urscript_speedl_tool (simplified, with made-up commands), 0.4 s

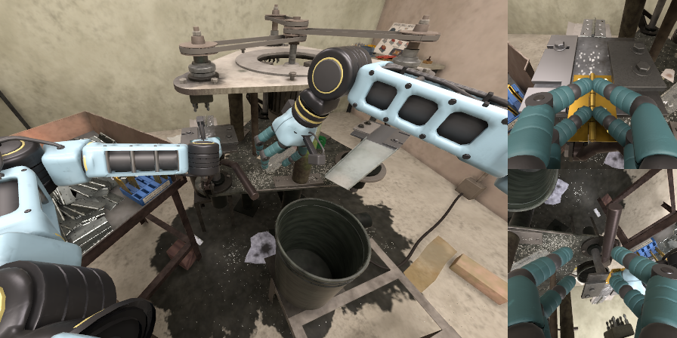R 46 274 368, -35 89 29, -89 -21 -41, 39, tips 19 -28 131, 19 28 131, -19 28 131, -19 -28 131. L -152 356 533, -20 44 88, 97 -1 22, 0, tips 19 6 130, 19 -7 130, -19 -8 131, -19 8 131. Base. Head 29 40. Camera 571, 0 65 76, 100 0 0

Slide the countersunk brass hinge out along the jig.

right: speedl(in_tool([0.000, 0.000, 0.000, 0.00, 0.00, 0.00]), a=5)
right: rq_move(164)
right: set_thumb([0.000, 0.000, 0.000])
right: set_index([0.000, 0.000, 0.000])
right: set_middle([0.000, 0.000, 0.000])
right: set_ring([0.000, 0.000, 0.000])
left: speedl(in_tool([-0.005, -0.003, -0.064, 0.00, 0.06, 0.01]), a=5)
left: rq_move(235)
left: set_thumb([0.000, 0.025, 0.005])
left: set_index([0.000, -0.025, 0.006])
left: set_middle([0.000, -0.027, 0.005])
left: set_ring([0.000, 0.026, 0.005])
set_base([0.000, 0.000, 0.000])
set_head([0.00, 0.00])
